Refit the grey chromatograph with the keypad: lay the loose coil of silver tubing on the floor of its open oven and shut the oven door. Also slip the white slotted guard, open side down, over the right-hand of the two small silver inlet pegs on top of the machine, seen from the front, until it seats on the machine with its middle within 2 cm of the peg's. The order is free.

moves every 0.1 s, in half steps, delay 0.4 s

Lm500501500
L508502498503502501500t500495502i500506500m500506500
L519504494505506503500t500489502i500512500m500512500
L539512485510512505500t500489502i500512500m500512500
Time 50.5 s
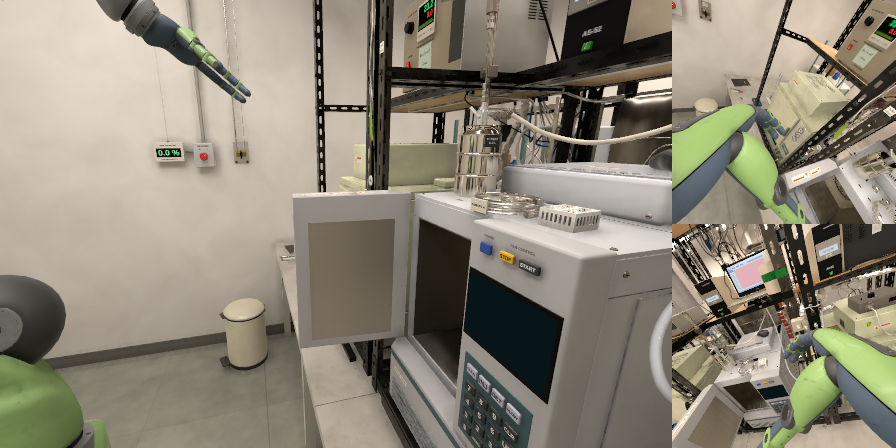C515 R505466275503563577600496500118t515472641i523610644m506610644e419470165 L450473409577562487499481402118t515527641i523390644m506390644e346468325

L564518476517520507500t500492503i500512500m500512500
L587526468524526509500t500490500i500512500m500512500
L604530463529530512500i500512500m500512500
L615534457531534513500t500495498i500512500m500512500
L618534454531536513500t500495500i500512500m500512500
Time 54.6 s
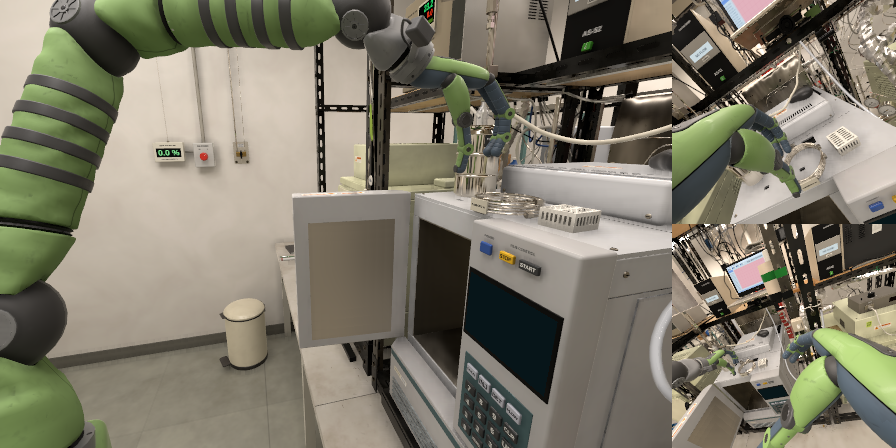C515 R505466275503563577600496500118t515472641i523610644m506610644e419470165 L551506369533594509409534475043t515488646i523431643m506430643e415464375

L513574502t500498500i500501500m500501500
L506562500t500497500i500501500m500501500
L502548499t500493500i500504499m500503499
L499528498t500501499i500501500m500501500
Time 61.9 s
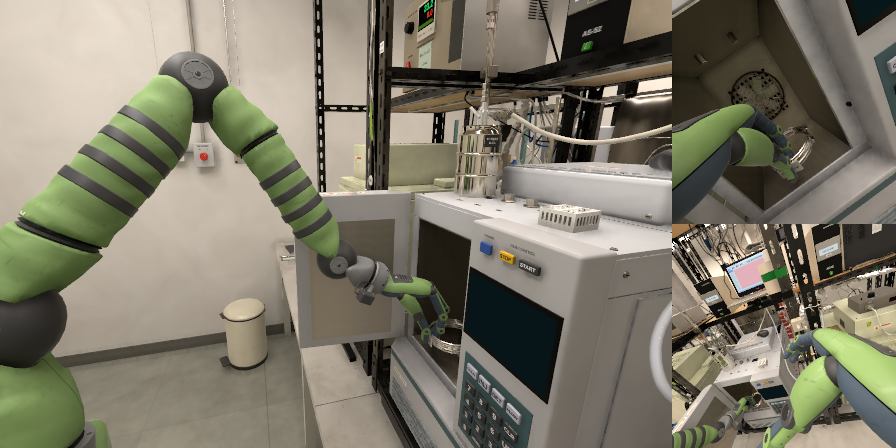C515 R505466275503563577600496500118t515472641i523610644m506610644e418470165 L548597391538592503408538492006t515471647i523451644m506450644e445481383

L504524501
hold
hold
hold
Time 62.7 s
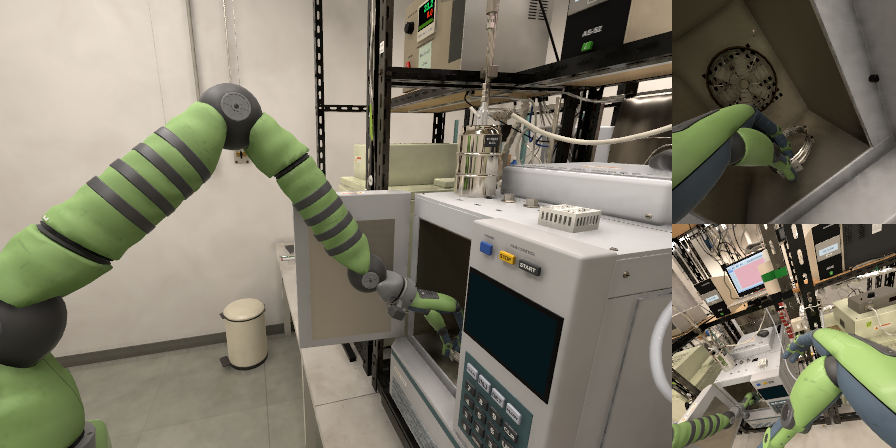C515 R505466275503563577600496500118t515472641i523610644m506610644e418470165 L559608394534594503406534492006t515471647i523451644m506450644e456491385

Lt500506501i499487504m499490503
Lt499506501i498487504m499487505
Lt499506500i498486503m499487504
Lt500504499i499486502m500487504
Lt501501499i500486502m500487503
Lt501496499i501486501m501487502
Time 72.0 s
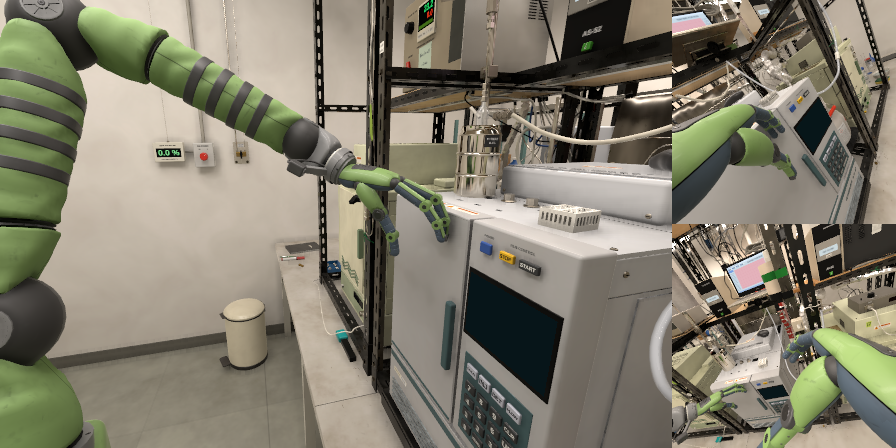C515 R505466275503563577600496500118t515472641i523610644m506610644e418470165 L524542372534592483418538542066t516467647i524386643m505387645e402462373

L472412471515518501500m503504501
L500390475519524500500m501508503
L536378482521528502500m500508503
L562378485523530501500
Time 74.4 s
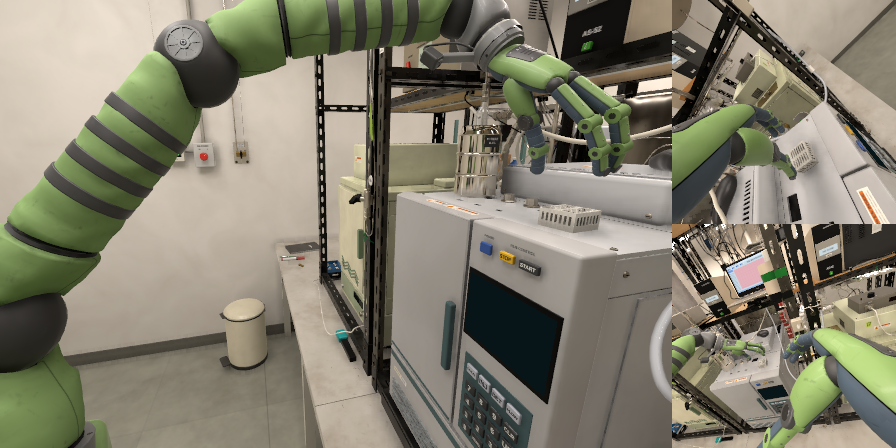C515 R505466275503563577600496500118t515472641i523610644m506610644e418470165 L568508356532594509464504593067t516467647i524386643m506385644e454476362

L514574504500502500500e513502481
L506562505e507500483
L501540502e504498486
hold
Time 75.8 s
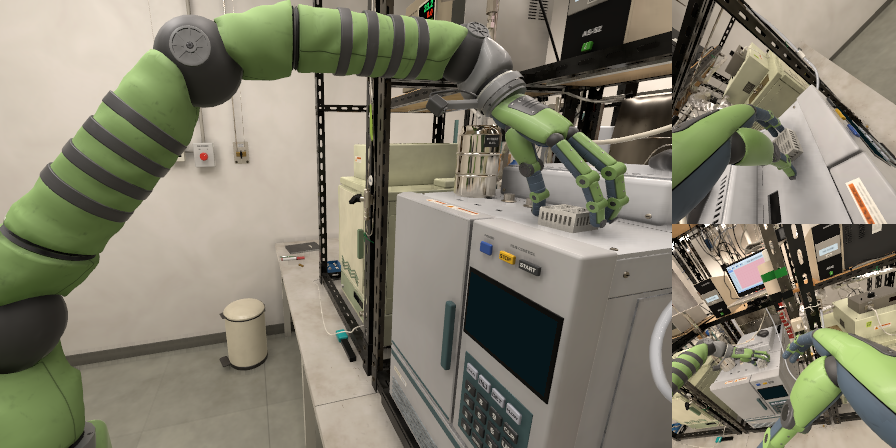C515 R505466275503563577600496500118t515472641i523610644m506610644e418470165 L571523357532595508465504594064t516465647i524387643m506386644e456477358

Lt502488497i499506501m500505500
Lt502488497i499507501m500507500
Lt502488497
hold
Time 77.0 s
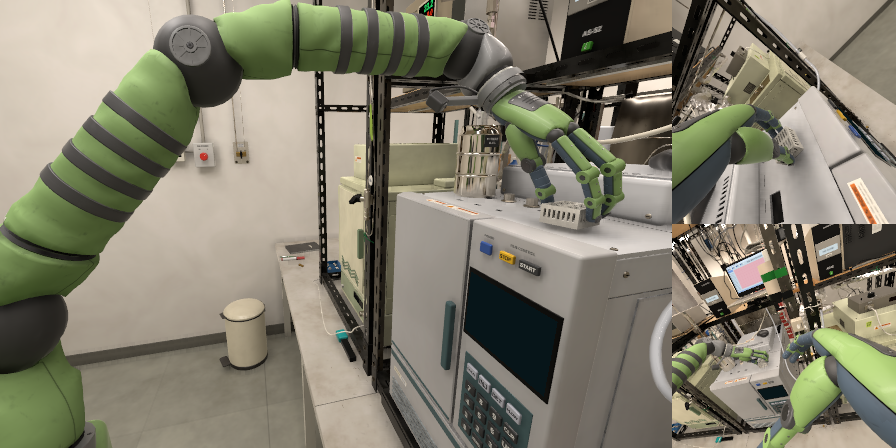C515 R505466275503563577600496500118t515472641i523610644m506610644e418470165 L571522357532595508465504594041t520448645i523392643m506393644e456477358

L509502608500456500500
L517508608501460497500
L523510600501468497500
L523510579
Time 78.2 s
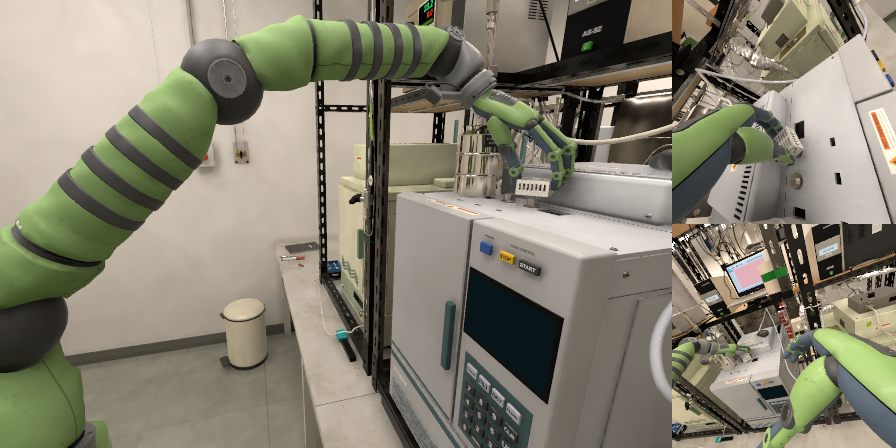C515 R505466275503563577600496500118t515472641i523610644m506610644e418470165 L576518387526595519433504574041t520448645i523392643m506393644e462482361

L498522501
L496526501
L496526501
L496524501
L498516501
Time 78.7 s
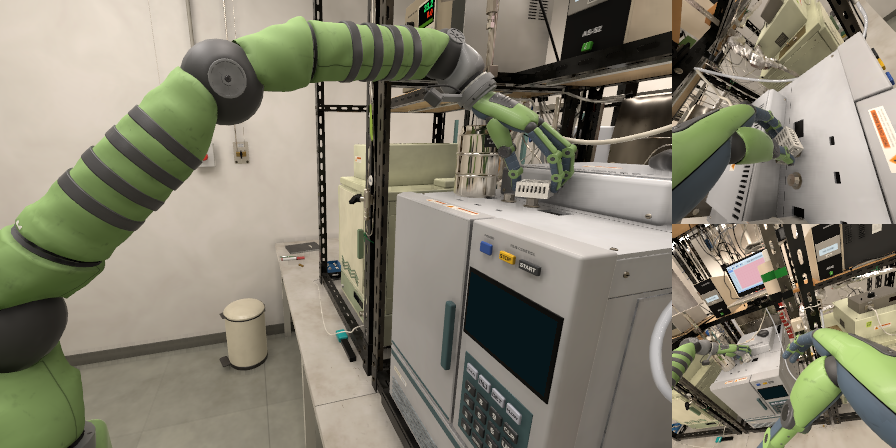C515 R505466275503563577600496500118t515472641i523610644m506610644e418470165 L576519388526595519433504574041t520448645i523392643m506393644e462482361

hold
hold
hold
Lt497513502i500498500m500497500
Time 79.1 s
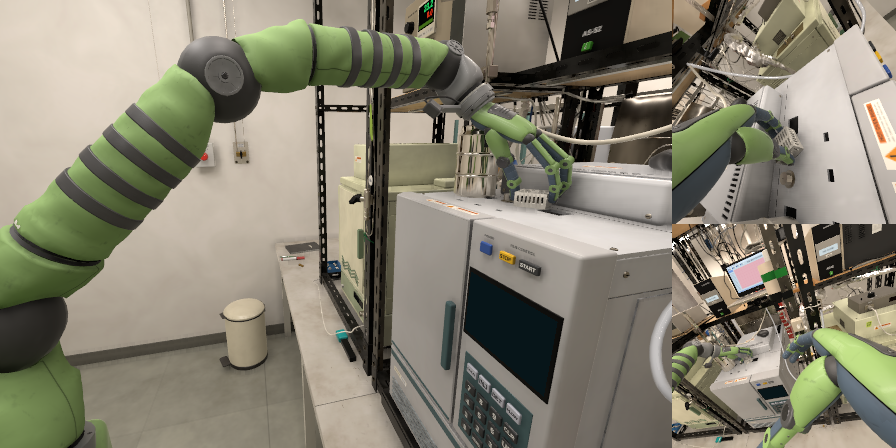C515 R505466275503563577600496500118t515472641i523610644m506610644e418470165 L576523388526595519433504574041t520448645i523392643m506393644e461482361

R498498501 Lm500496500
Lt498513502i500497500m500495500
Lt498512501i500499500m500498500
Lt499506500m500501500
hold
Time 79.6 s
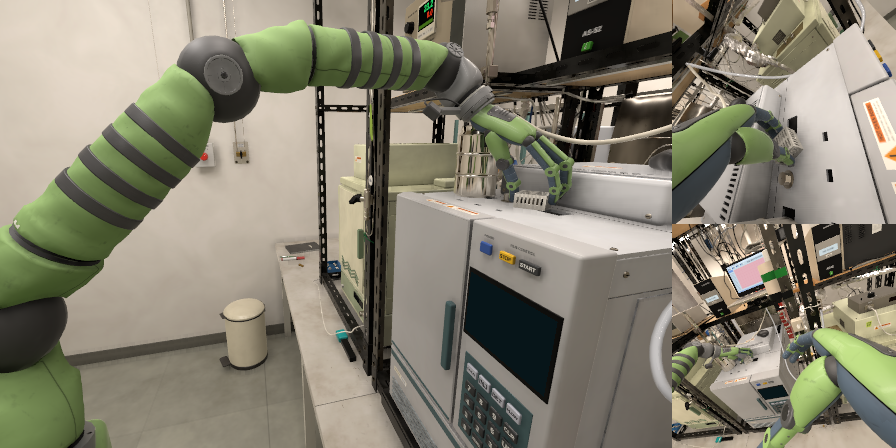C515 R505466275503563577600496500118t515472641i523610644m506610644e418470165 L576524388527595519433504574047t519453646i523391643m506392644e461481361

Lt500499499
Lt500501499
Lt500502499
Lt500503499
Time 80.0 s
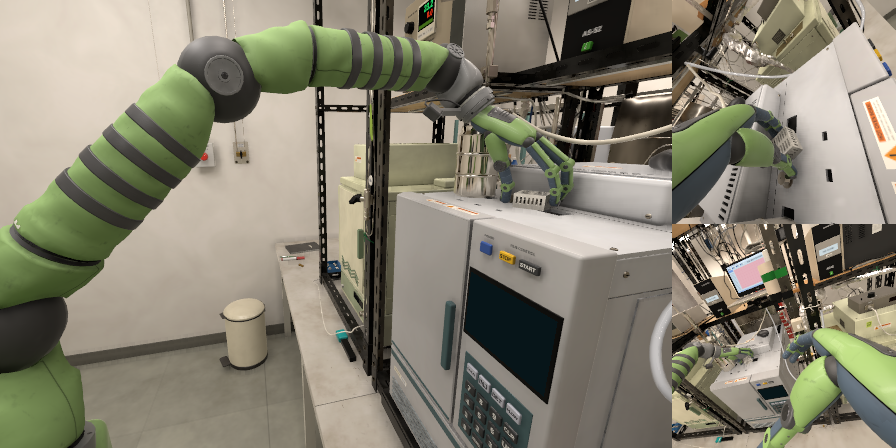C515 R505466275503563577600496500118t515472641i523610644m506610644e418470165 L576524388526595519433504574062t516466647i523389643m506390644e461481361

Lt500501500
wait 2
L496486499
L491472497
L481452491500498500500
L467438483500494500500
L440436469500488500500
L413440458500480500500e400416450
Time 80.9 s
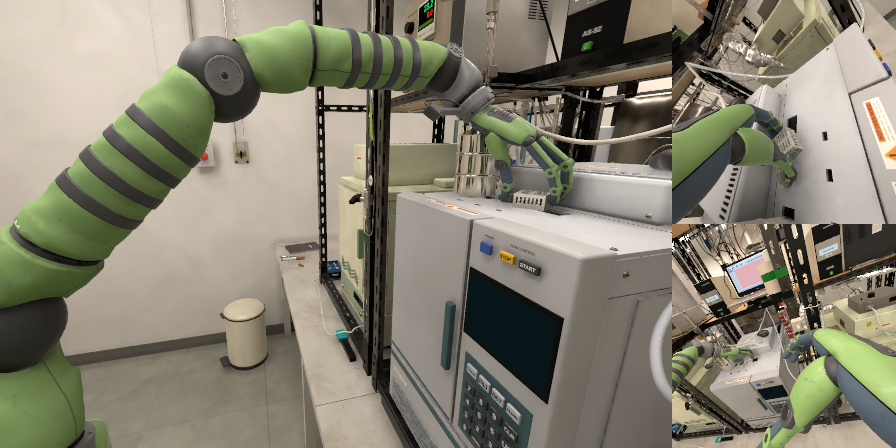C515 R505466275503563577600496500118t515472641i523610644m506610644e418470165 L576524388526595519433504574064t516468646i523389643m506390644e461481361

L390446451500474500500e370404447
L380450446500470500500
L385456448500470500500e362426455
L395462453500472500500e377444463
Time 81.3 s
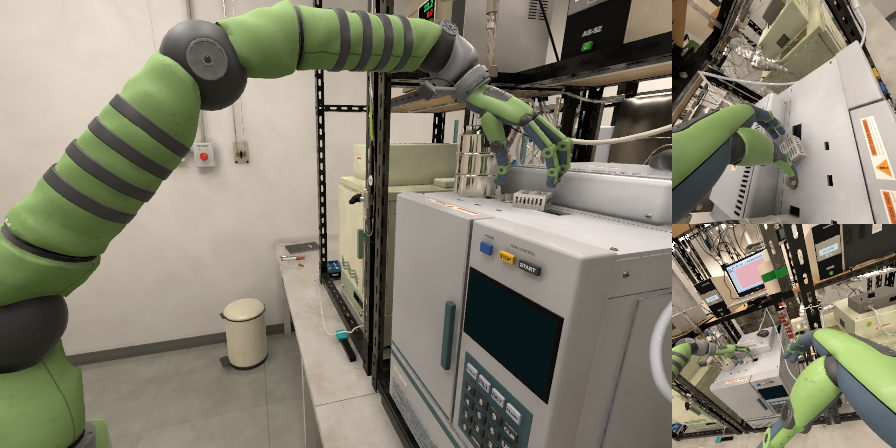C515 R505466275503563577600496500118t515472641i523610644m506610644e418470165 L571515385526595520431504572064t516468646i523389643m506390644e457478359

L418470465500478500500e406462467
L440478475500484500500e435476472
L464486486e464486480
L481492493
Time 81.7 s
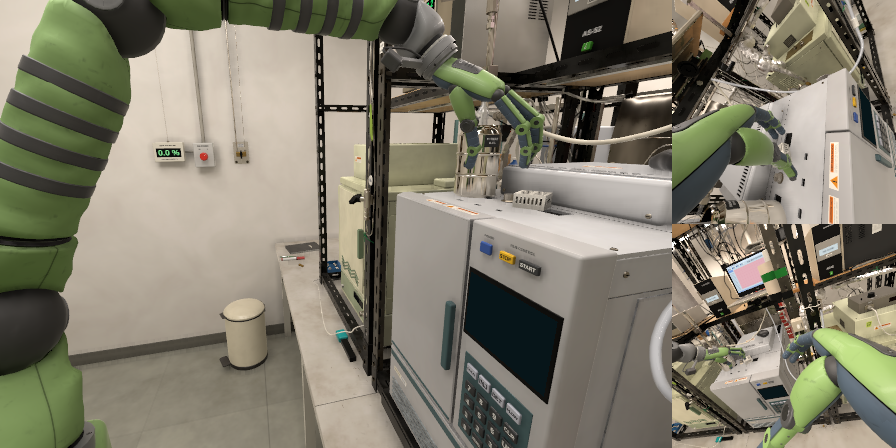C515 R505466275502563577600496500118t515472641i523610644m506610644e418470165 L554508378523594524420504560064t516468646i523389643m506390644e437463351

hold
hold
hold
hold
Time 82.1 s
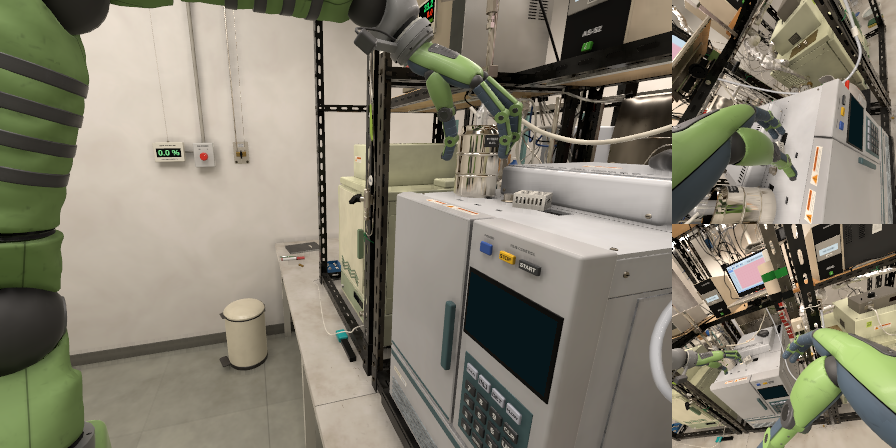C515 R505466275502563577600496500118t515472641i523610644m506610644e419470165 L544504374521594526416504553064t516468646i523389643m506390644e424458347

hold
hold
hold
hold
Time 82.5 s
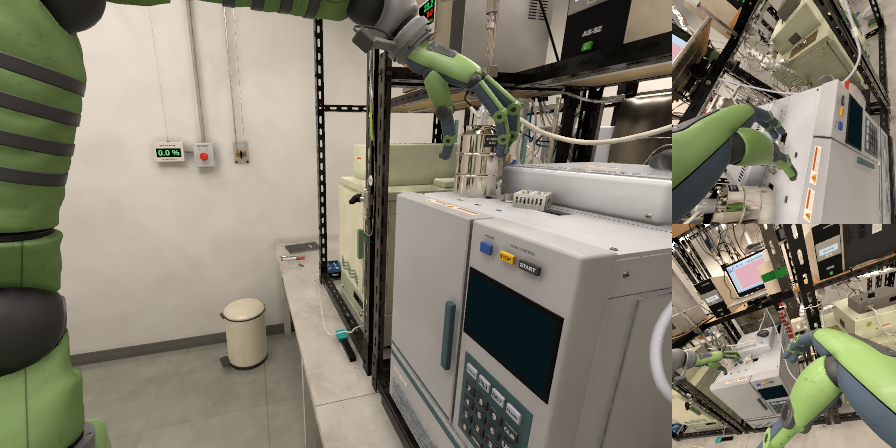C515 R505466275503563577600496500118t515472641i523610644m506610644e419470165 L544504374521594526415504553064t516468646i523389643m506390644e423458346

hold
hold
hold
hold
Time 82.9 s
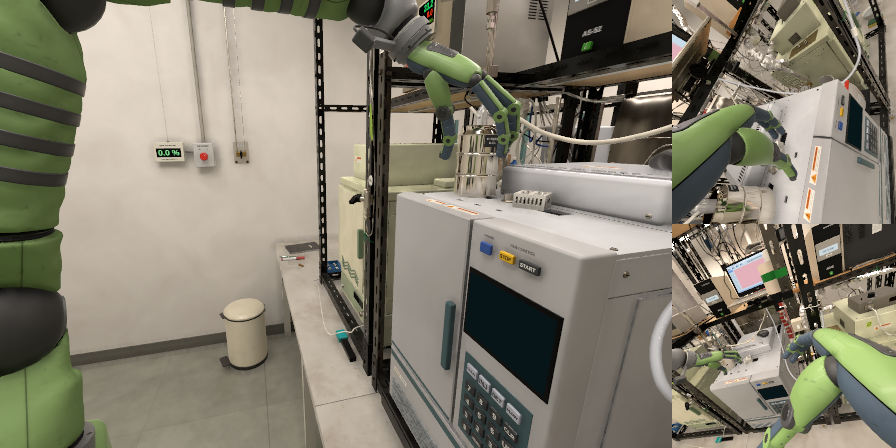C515 R505466275503563577600496500118t515472641i523610644m506610644e419470165 L544504374520594526415504553064t516468646i523389643m506390644e423458346

done
